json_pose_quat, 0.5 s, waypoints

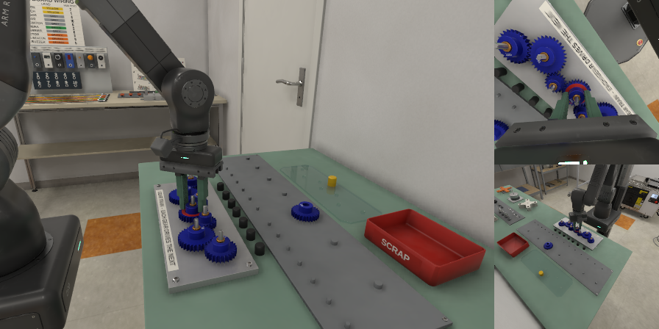R 401 -11 31, 0 0 -100, -80 60 0, 29. Base. Camera 310 -550 323, 33 87 -35, 94 -34 3
{"arm": {"position": [0.401, -0.011, 0.031], "rotation": [0.000, 0.450, -0.893, 0.001], "gripper": 0.029}, "base": [0.000, 0.000, 0.000]}

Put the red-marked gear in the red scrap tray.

{"arm": {"position": [0.400, -0.011, 0.061], "rotation": [-0.001, 0.449, -0.893, 0.001], "gripper": 0.000}}
